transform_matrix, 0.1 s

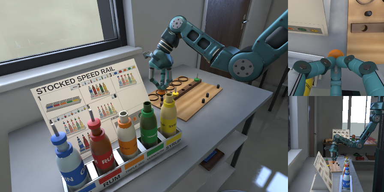R 530 -95 170, 0 -1 -100, -75 -66 0, 1, tips 0 -9 152, 7 4 152, -7 4 151. Base. Camera 293 481 503, 42 -74 -52, -89 -46 -6
matrix: 0.657 -0.754 0.001 0.530 -0.754 -0.657 -0.007 -0.095 0.006 0.004 -1.000 0.170; gripper: 0.001; thumb: 0.000 -0.009 0.152; index: 0.007 0.004 0.152; middle: -0.007 0.004 0.151
base: 0.000 0.000 0.000

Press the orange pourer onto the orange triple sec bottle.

matrix: 0.665 -0.747 -0.001 0.529 -0.747 -0.665 0.001 -0.046 -0.001 0.000 -1.000 0.198; gripper: 0.038; thumb: 0.000 0.020 0.131; index: -0.027 -0.017 0.118; middle: 0.025 -0.015 0.120
